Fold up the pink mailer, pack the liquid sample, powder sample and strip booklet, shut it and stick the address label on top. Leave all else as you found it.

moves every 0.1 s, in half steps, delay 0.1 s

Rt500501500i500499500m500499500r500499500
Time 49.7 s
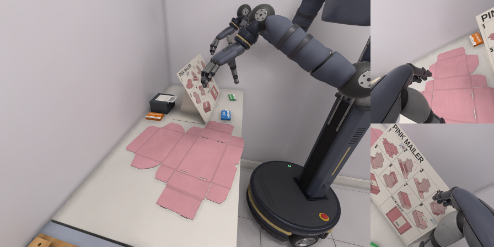C534 R553561524500600500400500497096t515488623i521606624m504606625r487607622l472604602e645552518 L530559404500600500600500503096t515512623i521394624m504394625r487393622l472396602e613545361

R498494477505494497500t500509501i500491501m500491500r500491500l500493504 L514494488502492500500
R492484444512486492500t500511501i500487501m500488500r500488500l500491505 L534488471506478503500
R488478421518480489500t500515501i500486501m500488500r500488500l501491504 L546484461507470505500
R489476413521478487500t500513500i500488500m500488500r500488500l501490504 L551482456507468505500
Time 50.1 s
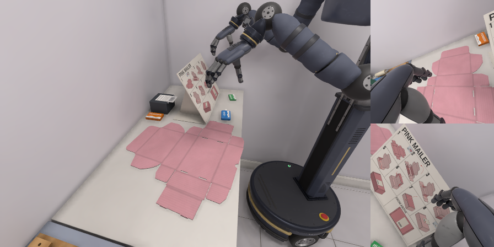C534 R551559514505600508401506488079t515500624i521592626m504595625r487595622l472596607e639552518 L535557400497600503599502516096t515512623i521394624m504394625r487393622l472396602e618548360

R489476415519478487500t500512500i500489500m500488500r500488500l500492502 L550482458508468503500
R489476417518478489500t500513500i500489500m500488500r500488500l500487502 L550482460508466503500
R489478417518478489500t500512500i500488500m500488500r500488500l500487500 L550482460506466503500
R489478417517478487500t500510500i500488500m500488500r500488500l500489500 L550482460506468503500
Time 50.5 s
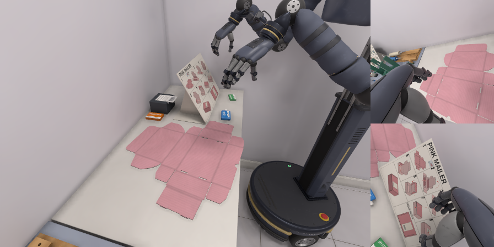C534 R549554497511596524405517474048t515516624i521578626m504580625r488580622l473581609e626549515 L546553391493599508591504540096t515512623i521394624m504394625r487393622l472396602e627551359

R489478415517478487500t500508500i500494500m500495500r500495500l500496500 L550482458508468503500
R489478415518478489500t500502500i500496500m500495500r500495500l500495500 L550482458508468503500
R493484438514484492500t500503500m500497500 L538488470504476501500
R497492473505492497500i500497499m500498499l500497500 L517494487
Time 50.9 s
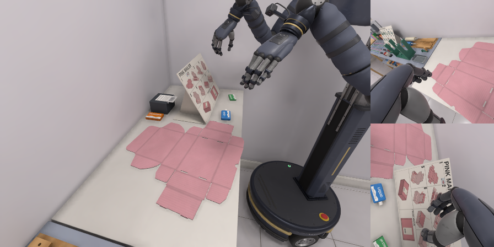C534 R547549480514591538412529463034t515522624i521570626m504572625r488572622l473573609e612546508 L556549383488599511580503559096t515512623i521394624m504394625r487393622l472396602e635553359

Rt501509498i500495499m500497499 L504498499500498500500
Rt500501500i500501500m500499500 L499500504
Ri500502500
hold
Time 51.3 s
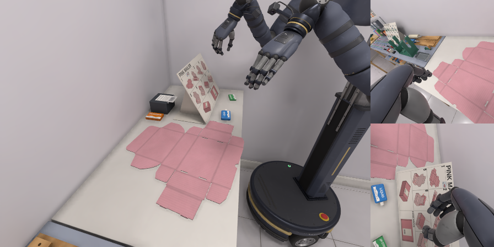C534 R547549480514591538412529462029t515525624i521569625m504570625r488571622l472572609e611546507 L556549383488599511580503560096t515512623i521394624m504394625r487393622l472396602e635553359

Ri500501500 B500500503
B500500511
R500500500 B500500522
R500500498 B500500533
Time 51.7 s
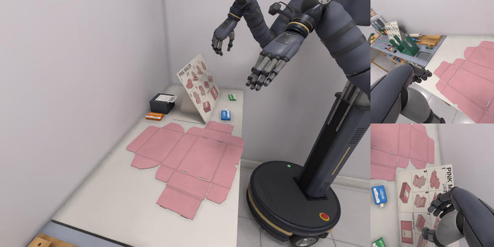C534 R546549476513592538413529460031t515524624i521570625m504570625r488571622l472572609e609546506 L558549379488599510578503562096t515512623i521394624m504394625r487393622l472396602e637553358

L501500496 B500500543
B500500552
R499500496 L503500496 B500500559
B500500566
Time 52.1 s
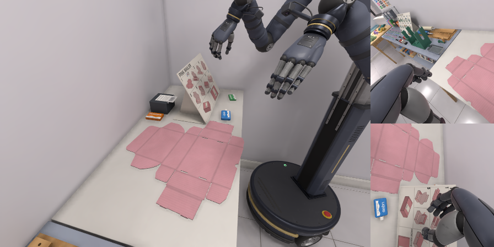C534 R541549457507592540420529447031t515524624i521570625m504570625r488571622l472572609e599546496 L567549363486599508568503573096t515512623i521394624m504394625r487393622l472396602e649553354

B500500571
B500500576
R502498498 B500500578
B500500579
